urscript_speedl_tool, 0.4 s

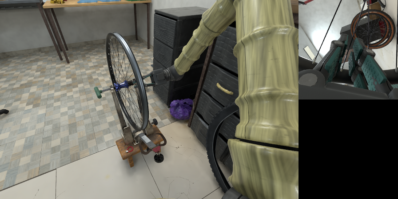R -58 392 595, -90 2 -43, 28 79 -54, 14. Base. Head -25 40. Camera 1033, 0 64 77, 100 0 0

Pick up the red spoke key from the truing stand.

speedl(in_tool([-0.001, -0.004, -0.104, -0.02, 0.02, -0.01]), a=5)
rq_move(223)
set_base([0.000, 0.000, 0.000])
set_head([0.00, 0.00])
